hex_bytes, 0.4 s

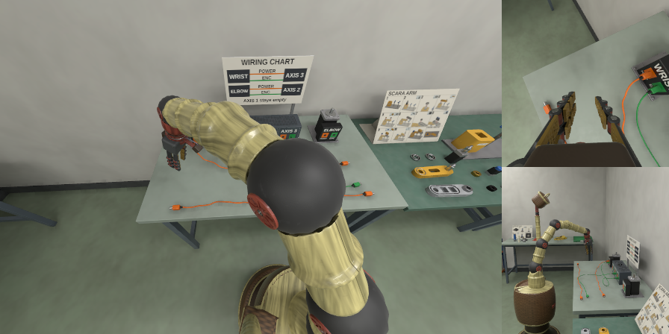R -297 541 440, -31 94 12, 36 -1 93, 42. Camera 702, 0 80 60, 100 0 0

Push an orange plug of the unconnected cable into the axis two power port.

7055C38A19377FA49DAEC
